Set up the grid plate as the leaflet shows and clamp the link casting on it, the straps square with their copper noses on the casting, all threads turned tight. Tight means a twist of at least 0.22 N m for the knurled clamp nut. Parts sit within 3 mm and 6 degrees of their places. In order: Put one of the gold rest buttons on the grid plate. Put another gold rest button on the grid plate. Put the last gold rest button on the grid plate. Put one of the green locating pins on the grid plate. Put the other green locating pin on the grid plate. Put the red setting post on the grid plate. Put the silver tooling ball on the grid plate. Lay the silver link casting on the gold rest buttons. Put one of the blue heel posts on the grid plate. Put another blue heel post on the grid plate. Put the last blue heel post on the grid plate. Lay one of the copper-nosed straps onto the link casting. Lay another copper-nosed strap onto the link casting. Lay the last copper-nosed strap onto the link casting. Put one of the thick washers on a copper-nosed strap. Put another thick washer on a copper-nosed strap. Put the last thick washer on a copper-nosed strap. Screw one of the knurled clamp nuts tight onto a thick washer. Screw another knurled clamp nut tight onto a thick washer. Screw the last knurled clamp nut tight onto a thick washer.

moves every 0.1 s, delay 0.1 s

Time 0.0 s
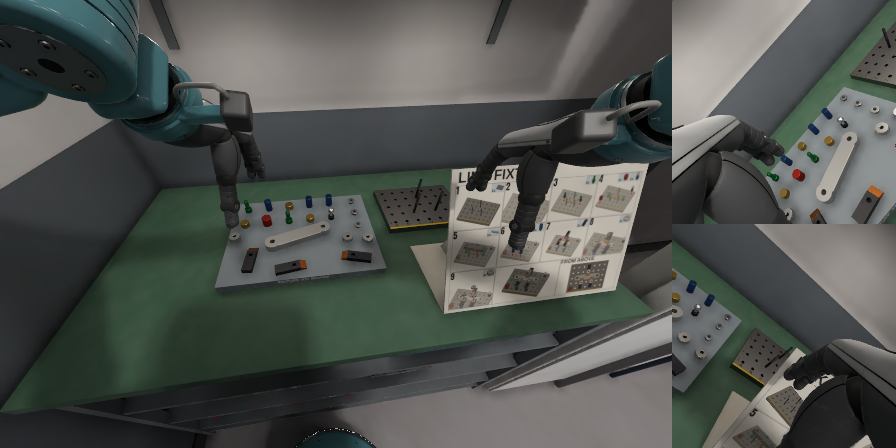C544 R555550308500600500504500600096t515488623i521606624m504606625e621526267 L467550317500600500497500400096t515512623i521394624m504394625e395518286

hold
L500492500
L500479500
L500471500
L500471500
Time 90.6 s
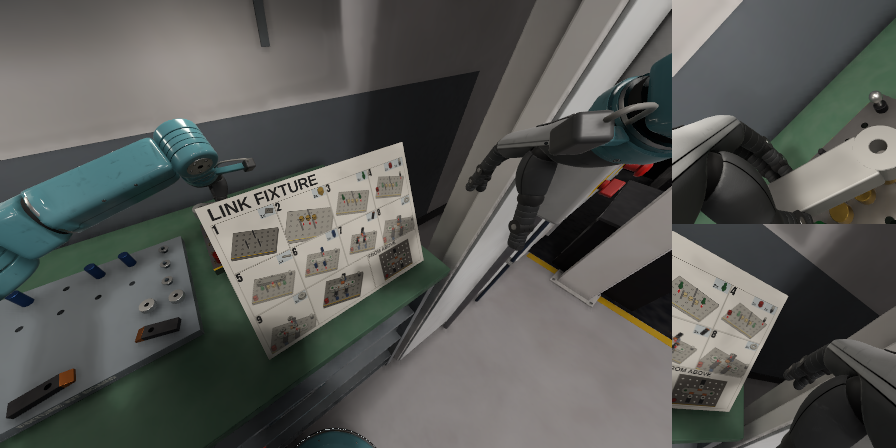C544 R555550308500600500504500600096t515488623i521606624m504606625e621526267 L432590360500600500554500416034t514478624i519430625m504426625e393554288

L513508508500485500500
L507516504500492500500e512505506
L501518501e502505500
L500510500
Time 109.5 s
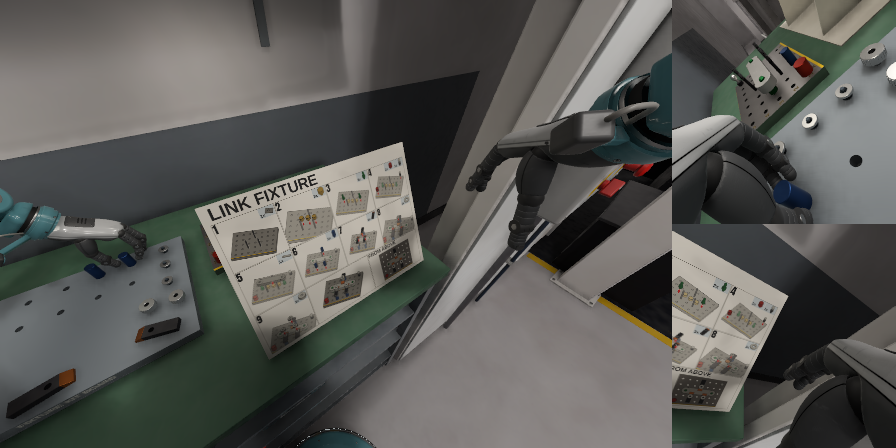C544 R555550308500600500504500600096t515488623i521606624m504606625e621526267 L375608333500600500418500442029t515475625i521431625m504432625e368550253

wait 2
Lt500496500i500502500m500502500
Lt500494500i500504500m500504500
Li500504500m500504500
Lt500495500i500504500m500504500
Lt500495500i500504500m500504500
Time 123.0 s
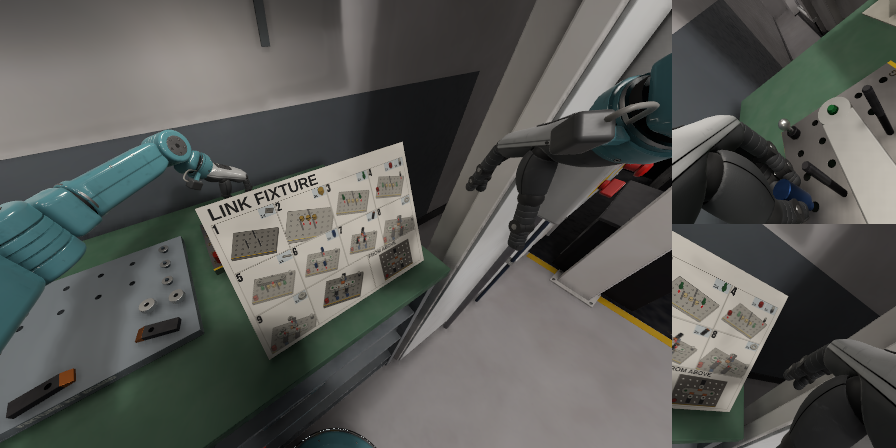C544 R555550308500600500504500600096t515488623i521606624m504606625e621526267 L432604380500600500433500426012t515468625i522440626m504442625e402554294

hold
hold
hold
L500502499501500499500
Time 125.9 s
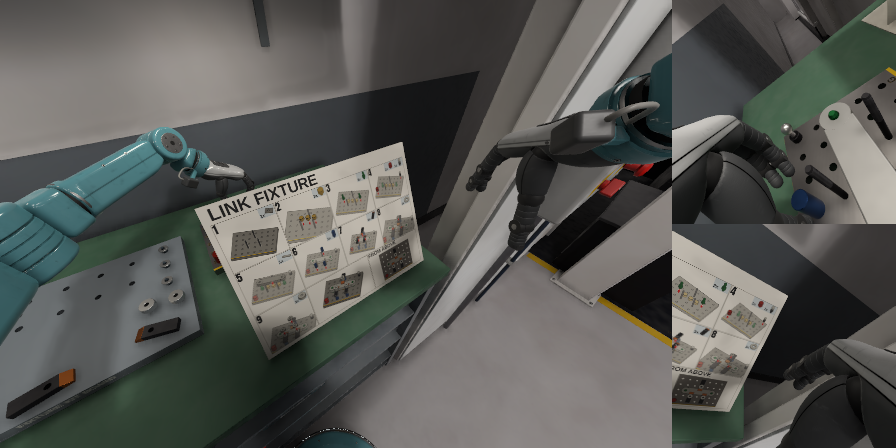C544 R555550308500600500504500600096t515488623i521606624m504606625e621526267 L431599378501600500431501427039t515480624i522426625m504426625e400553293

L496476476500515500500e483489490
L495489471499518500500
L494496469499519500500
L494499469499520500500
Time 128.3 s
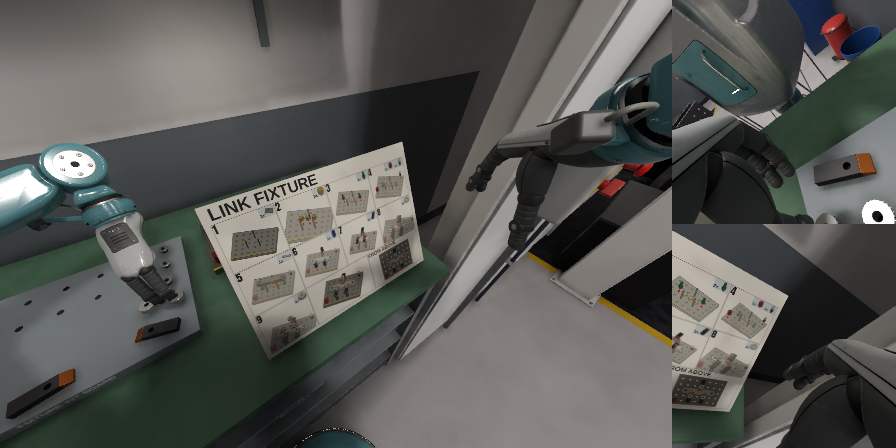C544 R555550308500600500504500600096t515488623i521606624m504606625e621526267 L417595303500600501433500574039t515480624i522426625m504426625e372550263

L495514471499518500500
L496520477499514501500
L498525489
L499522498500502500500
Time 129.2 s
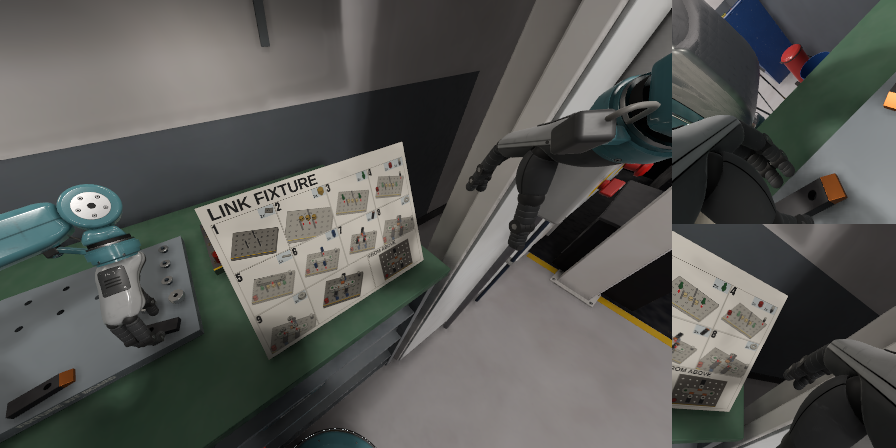C544 R555550308500600500504500600096t515488623i521606624m504606625e621526267 L415606293500600500452500588039t515480624i522426625m504426625e370552257

L501510500500499500500t501494500i499503500m501502500
L501512500t501499500i499500500m500501500
L500510500t500501500i500501500
L500506500
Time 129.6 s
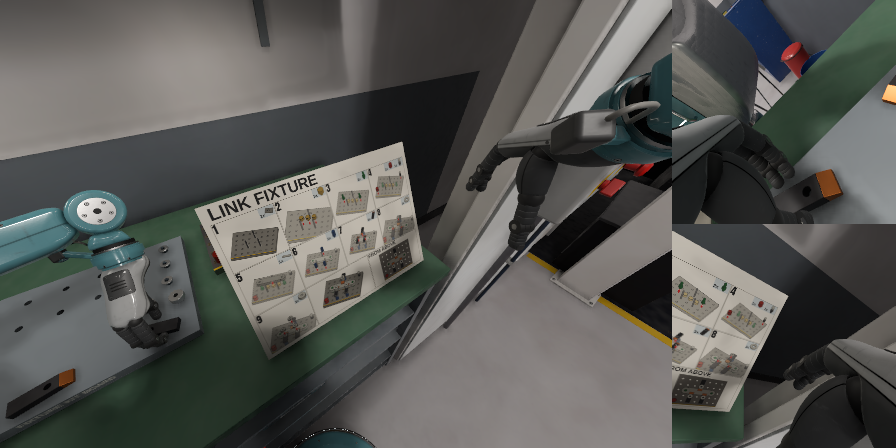C544 R555550308500600500504500600096t515488623i521606624m504606625e621526267 L415610293500600500451500587035t515477624i521427625m504427625e370553257

hold
L500501500
hold
Lt500498500i500502500m500503500
Lt500496500i500504500m500505500
hold
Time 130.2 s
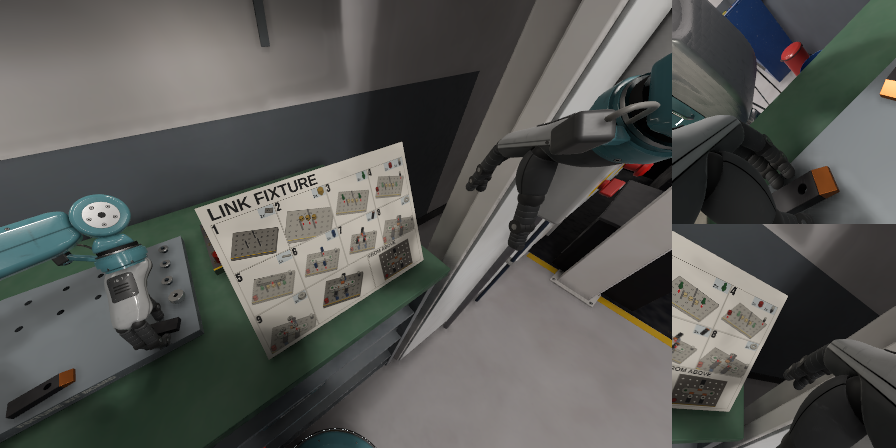C544 R555550308500600500504500600096t515488623i521606624m504606625e621526267 L415611293500600500451500587035t515479624i521428625m504429625e370553257

L500501500500500500500t500496500i500504500m500505500
Lt500496500i500504500m500505500
Li500504500m501500500
Lt500496500i500504500m500498500
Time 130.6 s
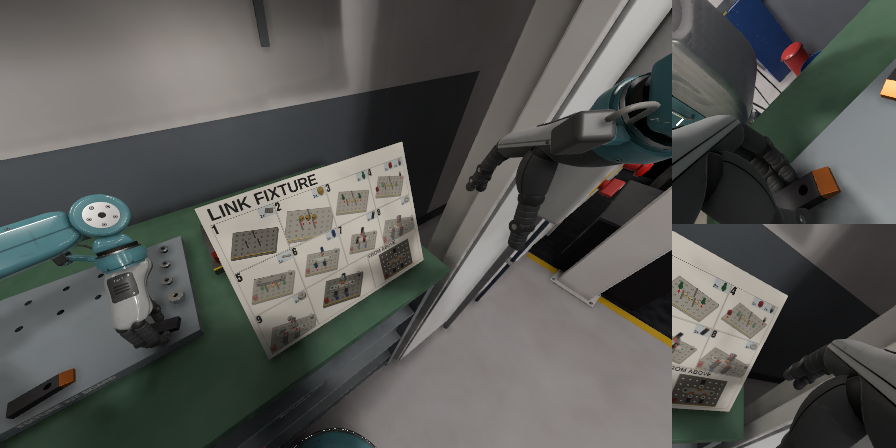C544 R555550308500600500504500600096t515488623i521606624m504606625e621526267 L415610293500600500451500587026t515475624i521433625m504434625e370553257

Lt500501500i500504500
Li500504500
Li500504500
Li500504500
Li500505500
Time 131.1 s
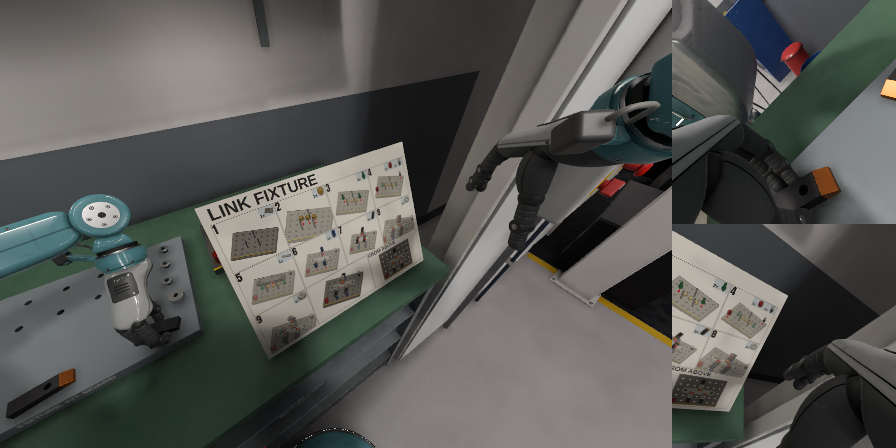C544 R555550308500600500504500600096t515488623i521606624m504606625e621526267 L415610293500600500451500587025t515476624i521439626m504432625e370553257

Lt500497500i500502500m500501500
Lt500491498i500505498m500503499
Lt501485497i500508497m500505499
Lt501485496i500510496m500505498
L500500501t502485496i499511496
L500495501i499512496m500505498
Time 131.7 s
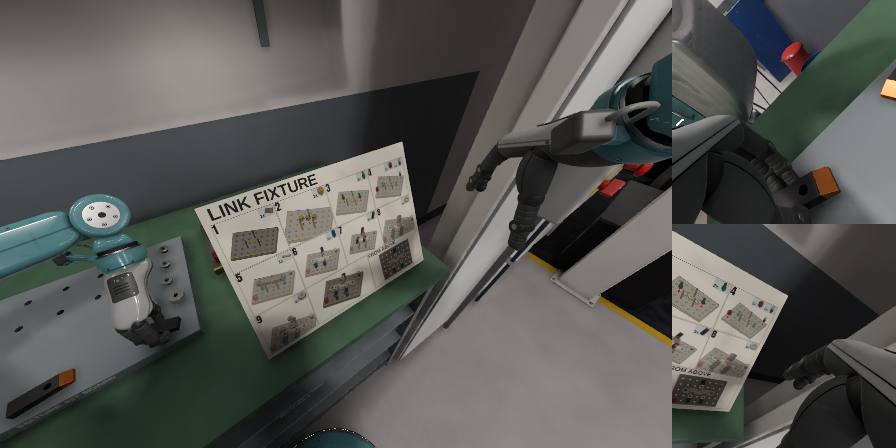C544 R555550308500600500504500600096t515488623i521606624m504606625e621526267 L415610293500600500451500587021t515472624i521439625m504435625e370553257

L500488503500498500500m500504499
L502478508500494500500
L503472515500490500500
L505475523500486500500
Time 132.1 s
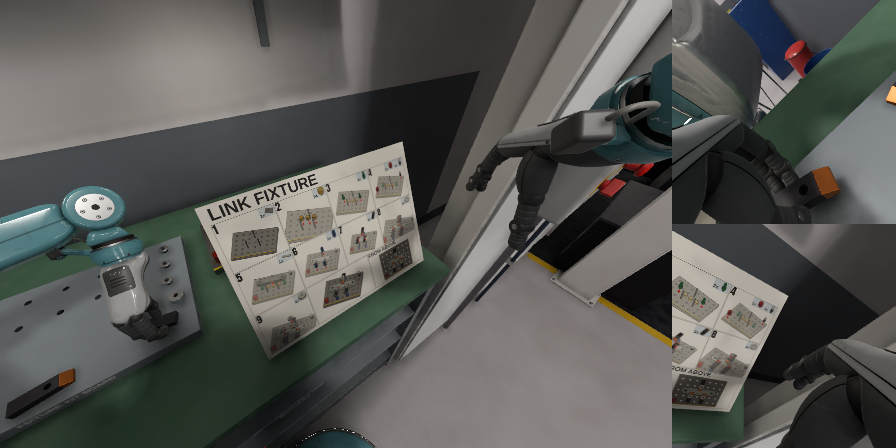C544 R555550308500600500504500600096t515488623i521606624m504606625e621526267 L416604295500600500446500584020t515472624i521439625m504435625e371552259

L506481528500483500500
L507486529500482500500
L507489530500481500500e506497513
L507493529500481500500
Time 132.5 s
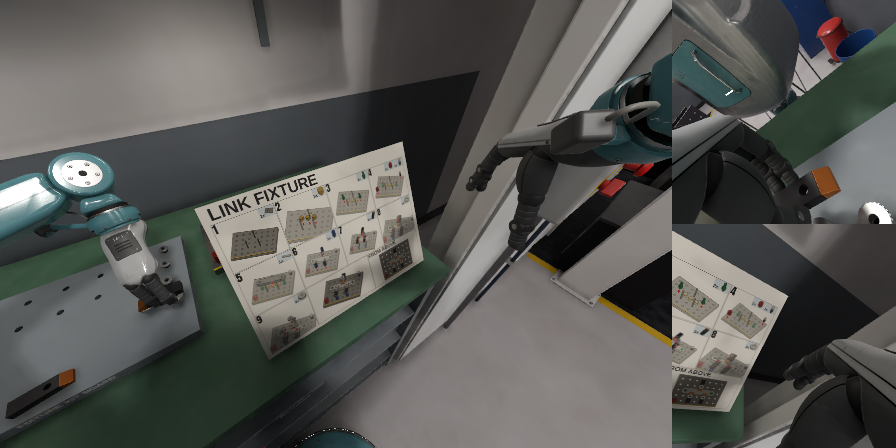C544 R555550308500600500504500600096t515488623i521606624m504606625e621526267 L418596307500600500427500568020t515472624i521439625m504435625e373551264

L507494530501481500500
L507495530501482500500
L507496529500482500500
L507496529500481500500
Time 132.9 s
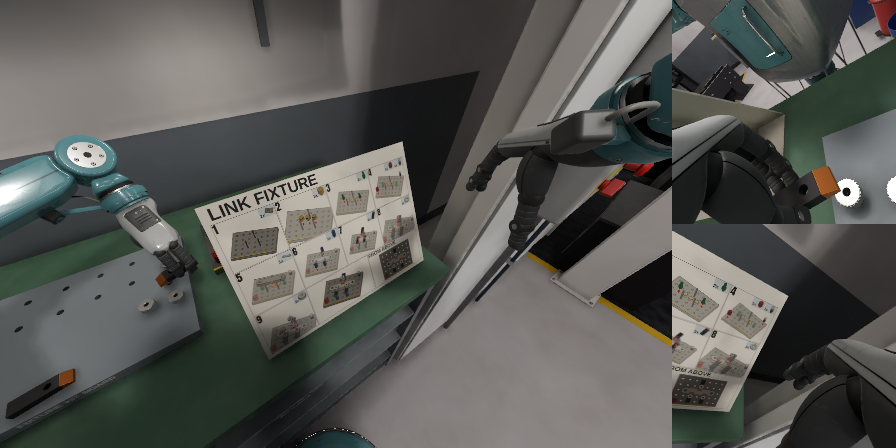C544 R555550308500600500504500600096t515488623i521606624m504606625e621526267 L421594319500600500411500546020t515472624i521439625m504435625e377552270

L506496530501481500500
L506496529501481500500
L507496529501481500500
L507495529501482500500
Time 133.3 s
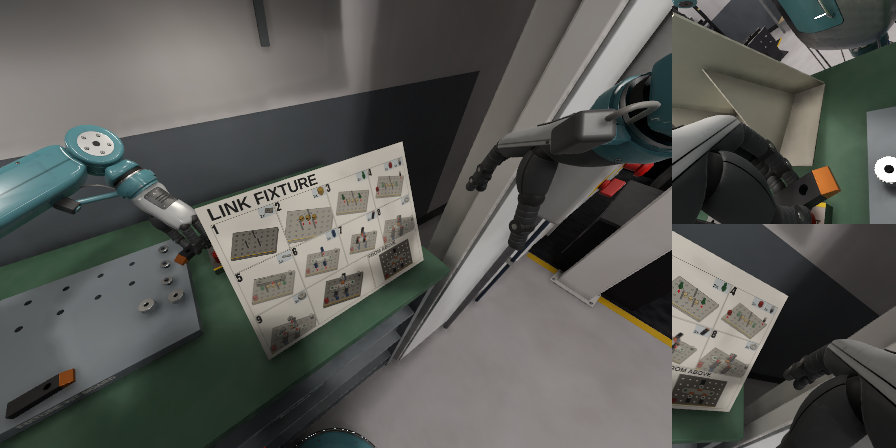C544 R555550308500600500504500600096t515488623i521606624m504606625e621526267 L424593332500600499402500519020t515472624i521439625m504435625e380552275

L507495529500482500500
L506496529500481500500e508495511
L506496529501481500500
L507495529501481500500
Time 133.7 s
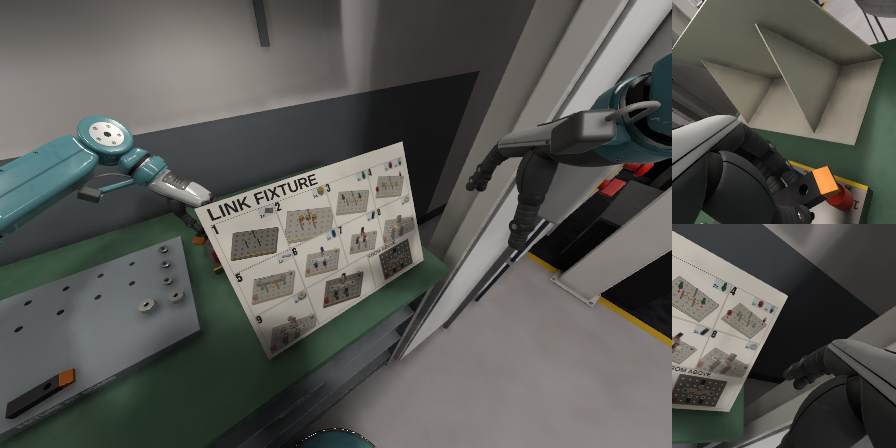C544 R555550308500600500504500600096t515488623i521606624m504606625e621526267 L427591344500600499400500492020t515472624i521439625m504435625e384551279

L507496529501481500500
L507496530501482500500
L507497530500482501500
L506497529500481501500
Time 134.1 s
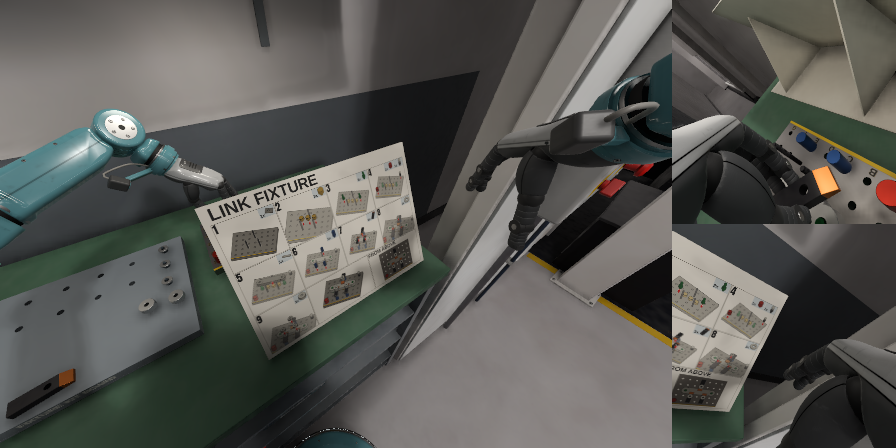C544 R555550308500600500504500600096t515488623i521606624m504606625e621526267 L430590355501600500405500469020t515472624i521439625m504435625e387550283

L506497529501481500500
L506499529501482500500
L507501527501483500500
L506504522501486500500
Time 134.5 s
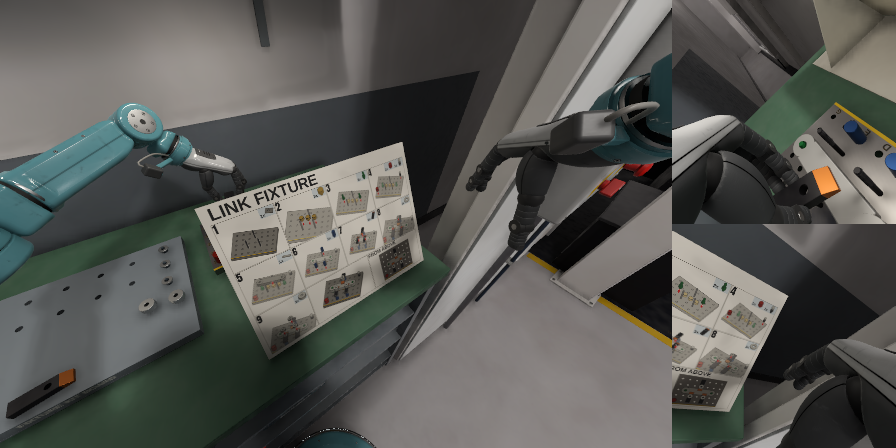C544 R555550308500600500504500600096t515488623i521606624m504606625e621526267 L432589368500600499417500444020t515472624i521439625m504435625e394549289

L504507515501490500500
L501506508500494500500
L501502503
hold
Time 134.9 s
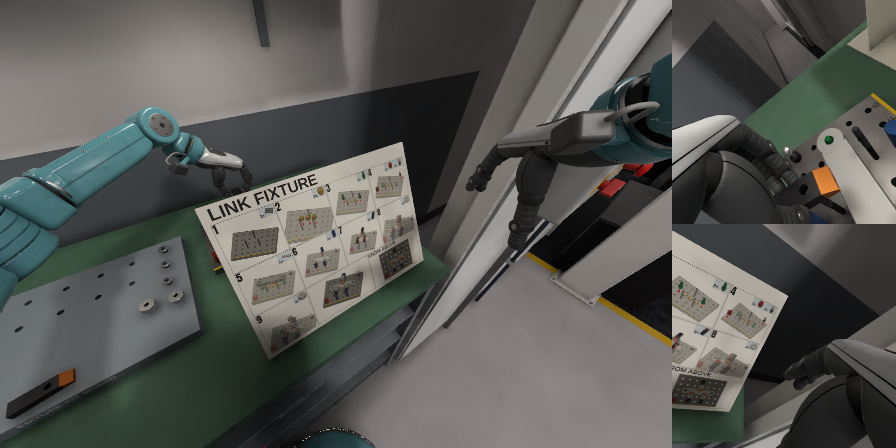C544 R555550308500600500504500600096t515488623i521606624m504606625e621526267 L434591375500600500427500432020t515472624i521439625m504435625e398550292

L500499500
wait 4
L499500500
hold
hold
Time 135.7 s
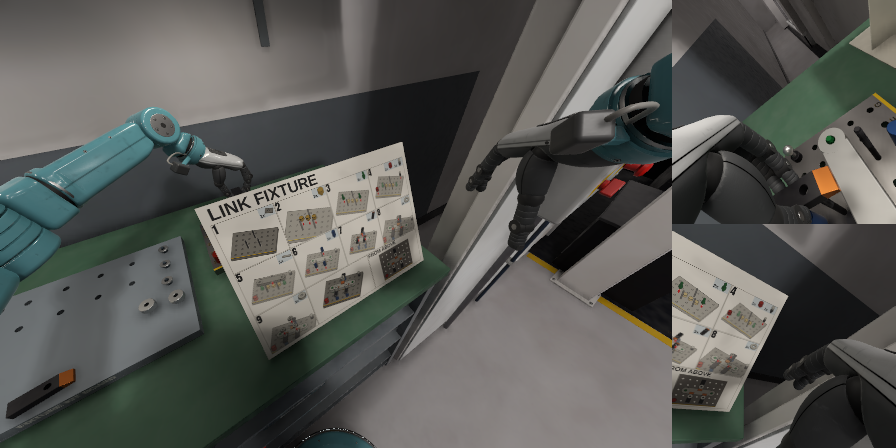C544 R555550308500600500504500600096t515488623i521606624m504606625e621526267 L434591375500600500427500432020t515472624i521439625m504435625e398550292

hold
L501501500
L502503501501501500500
L502506501e500500500
L501509500e499501499
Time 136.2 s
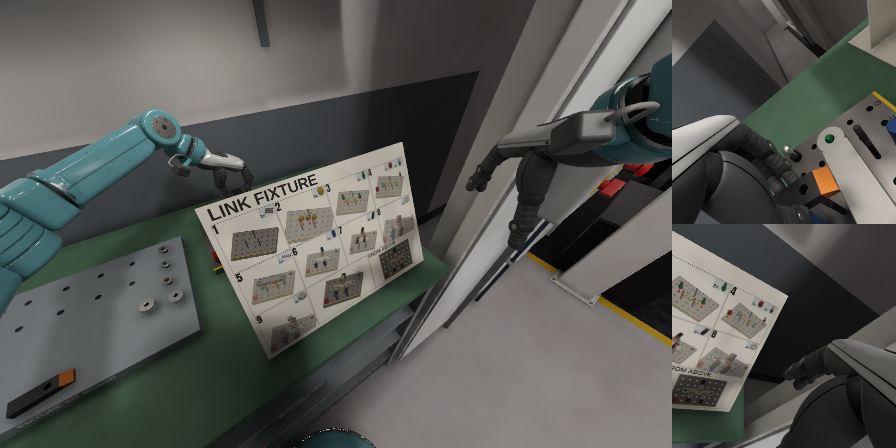C544 R555550308500600500504500600096t515488623i521606624m504606625e621526267 L434593375500600501427501432020t515472624i521439625m504435625e398550292

L500513499
L500516499
L500517500
L500516500
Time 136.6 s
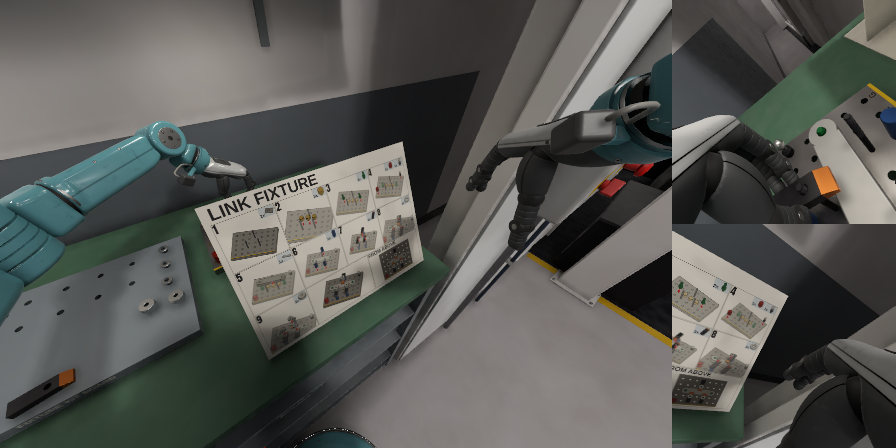C544 R555550308500600500504500600096t515488623i521606624m504606625e621526267 L434598375500600501427501432020t515472624i521439625m504435625e398552291

L500509500
hold
hold
L501500500t501489498i499508498
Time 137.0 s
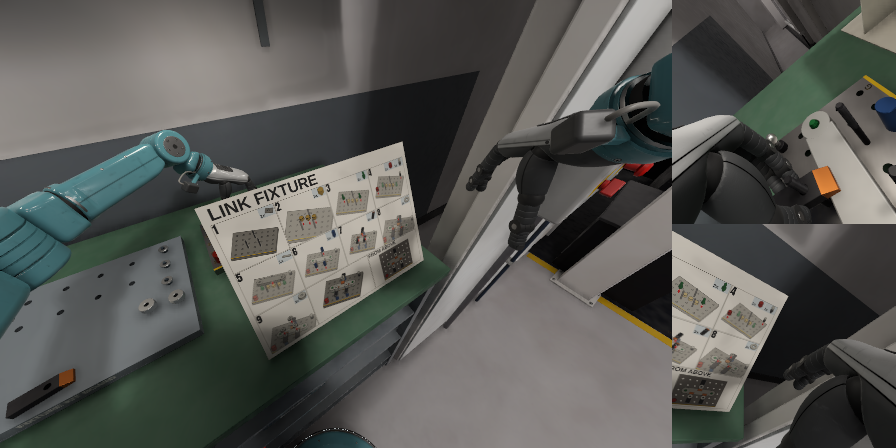C544 R555550308500600500504500600096t515488623i521606624m504606625e621526267 L434602375500600501427501432020t515472624i521439625m504435625e398554291

Lt500496499i500503499m500501499
Lt500501500i500499500m500499500
L500500500t500501500m500498500
Lt500502500i500498500m500498500
Lt500502500i500498500m500497500
Lt500505500i500493500m500494500
Li500491500m500495501
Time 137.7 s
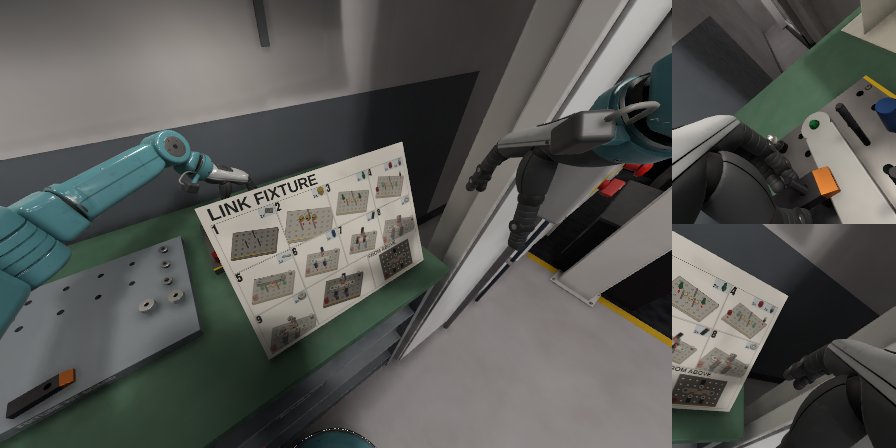C544 R555550308500600500504500600096t515488623i521606624m504606625e621526267 L435602375500600501427501432027t515476624i521436626m504432625e398554291

Lt500502500
hold
L500499500
L500494500
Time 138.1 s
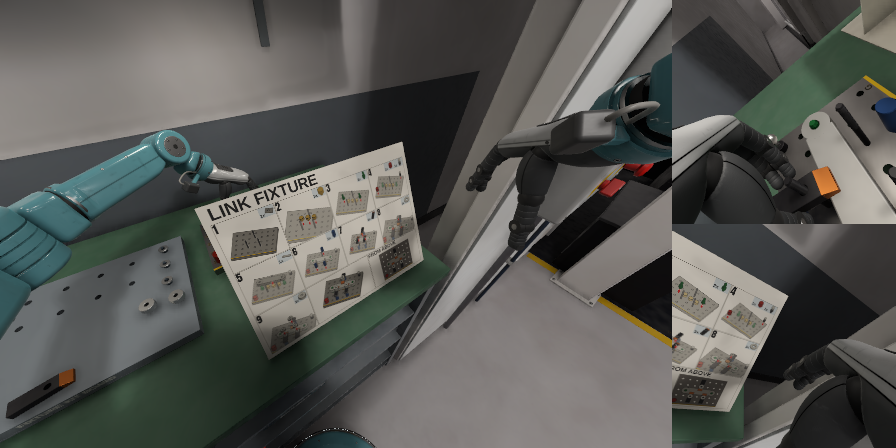C544 R555550308500600500504500600096t515488623i521606624m504606625e621526267 L435602375500600501427501432036t515479624i521428626m504428625e398554291

L500488500
L500481500
L500477500
L500474500
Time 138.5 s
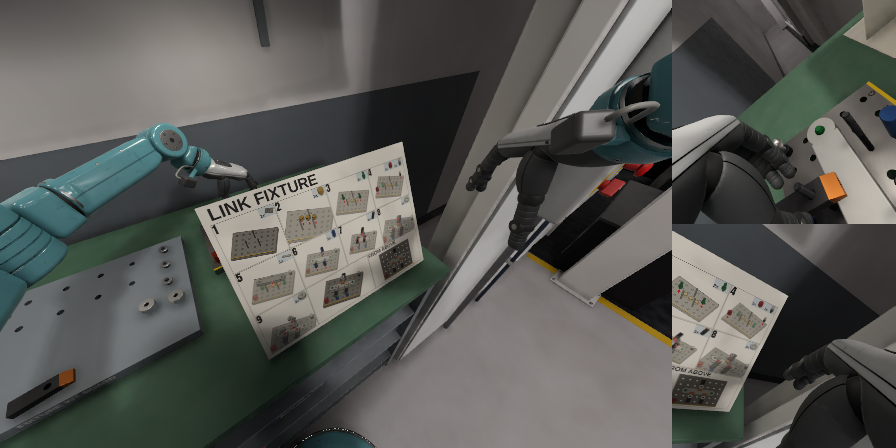C544 R555550308500600500504500600096t515488623i521606624m504606625e621526267 L435597375500600501427501432036t515478624i521428626m504428626e398552292

L500475500
L499484500
L500494500
hold
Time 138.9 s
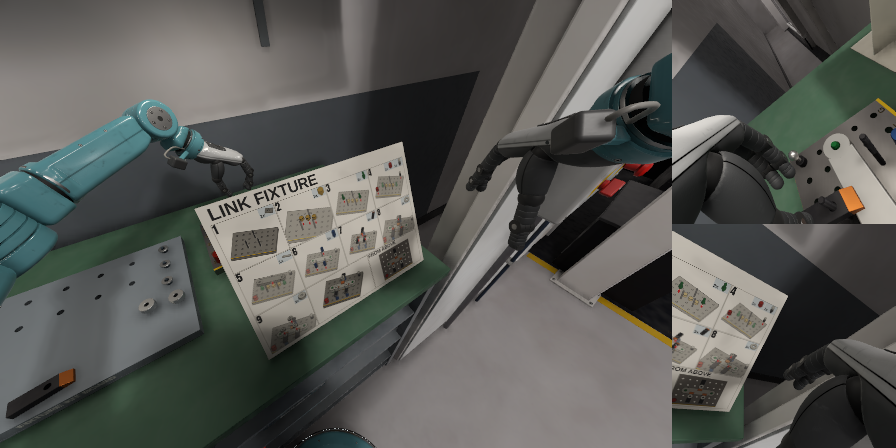C544 R555550308500600500504500600096t515488623i521606624m504606625e621526267 L435588375500600501427501432036t515478624i521428626m504428626e398548292

L500500500
R500499500 L500500500
R500495499e496508508 L500494500e505508500
R500488499e492513514 L500487500e513513501
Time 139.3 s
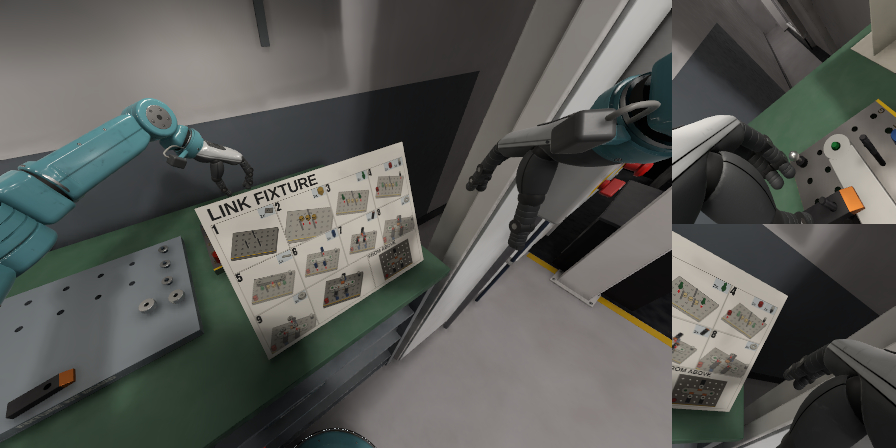C544 R555550308500600500503500600096t515488623i521606624m504606625e621527268 L435587375500600501426501432036t515478624i521428626m504428626e399550292

R500486500e490513514 L500487500e519512502
R500491501e490513513 L500492500500500500500e520511502
Re492514510 L500499500e515511502
Le507508501
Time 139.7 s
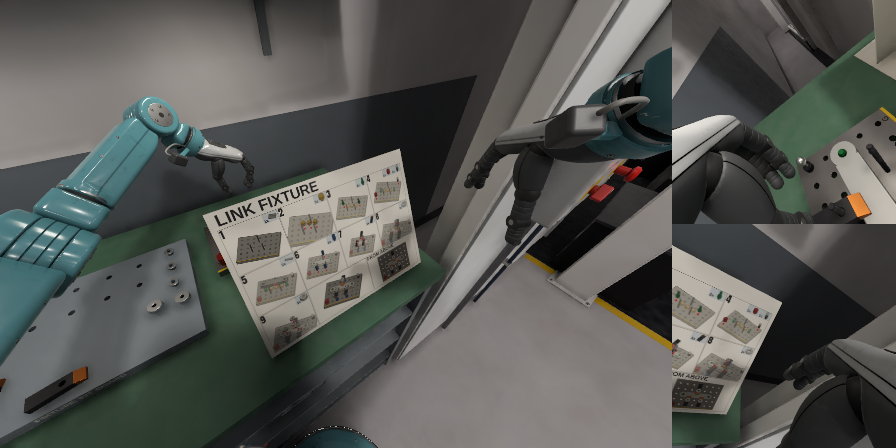C544 R555550310500600500504500600096t515488623i521606624m504606625e618536274 L435588377501600501426501432036t515478624i521428626m504428626e405558295

hold
hold
hold
B500501504
